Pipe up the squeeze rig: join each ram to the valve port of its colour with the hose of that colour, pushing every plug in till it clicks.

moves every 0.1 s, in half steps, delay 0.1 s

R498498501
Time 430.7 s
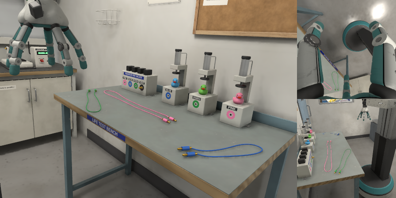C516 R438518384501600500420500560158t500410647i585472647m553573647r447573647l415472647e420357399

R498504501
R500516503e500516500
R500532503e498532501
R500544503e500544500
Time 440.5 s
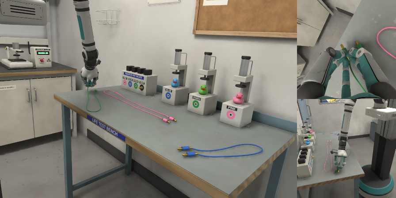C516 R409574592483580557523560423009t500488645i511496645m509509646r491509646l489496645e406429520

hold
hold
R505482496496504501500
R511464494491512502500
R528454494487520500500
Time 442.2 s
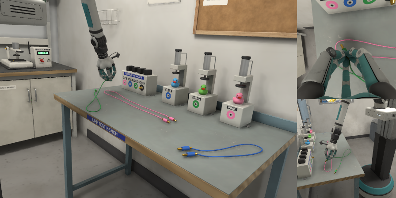C516 R443562588523590536478541412009t500488645i511496645m509509646r491509646l489496645e409418516

R559508499503530488500
R578516502508540487500
R582522504511542484500
R574526510511540482500
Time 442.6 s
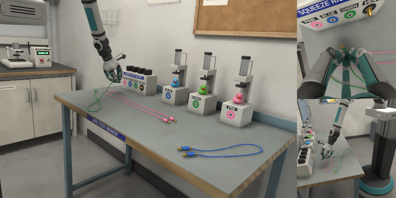C516 R460566589541585532459549423009t500488645i511496645m509509646r491509646l489496645e411426517

R564526515514536482500
R546526515515528484500
R531522512513518488500
R516514508508512491500
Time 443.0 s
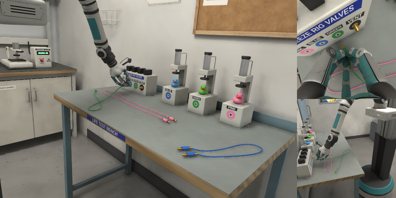C516 R469571592554578531452559435009t500488645i511496645m509509646r491509646l489496645e411438519

R507504502
hold
R500496497502500499500
hold
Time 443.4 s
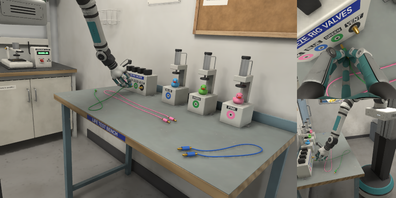C516 R470572593557576531452561438009t500488645i511496645m509509646r491509646l489496645e411440520

R499498498
hold
R506498505
R516498515502502499500
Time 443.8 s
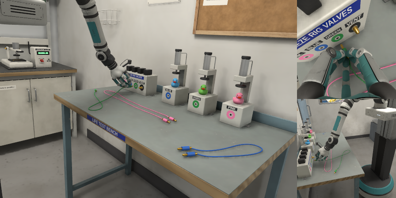C516 R470572594557576531452561437009t500488645i511496645m509509646r491509646l489496645e411441520

R520500517503504498500
R513500510502502499500
R509496506
R508496504
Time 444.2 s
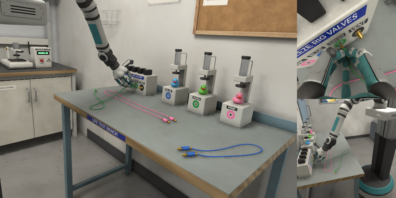C516 R473572597558575531451562439009t500488645i511496645m509509646r491509646l489496645e412444520

R509498506
R509498506
R507498502
hold
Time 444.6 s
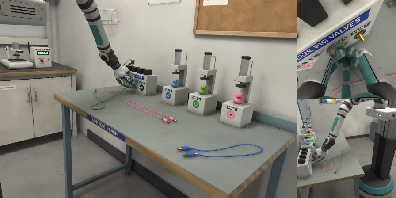C516 R474572598558576530451562439010t500488645i510496645m509510646r491510646l490496645e412446520

hold
R507494502t500503499i495502498m494495496r506495496l505502498
R510494507502500499500
R513494508508498491500
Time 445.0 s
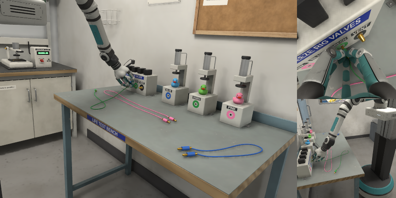C516 R475572599558576530451562439010t500489645i510497645m509511647r491511646l490497645e412447520

R513492508517496482500t500503498l504501497
R509496506521494477500m494494496r506493496
R508496507523492473500
R510494507524492475500l504500498
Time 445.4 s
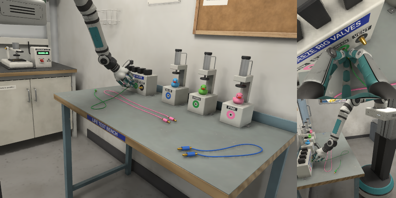C516 R476572599566563541463575445011t500490645i510498645m510512647r491512647l490498644e411449520

R513492510522494479500
R514492512520494480500t500501500i499499499m495495497r504494497l501499500
R514492512519496481500
R516490515515496486500t500501500r504494497
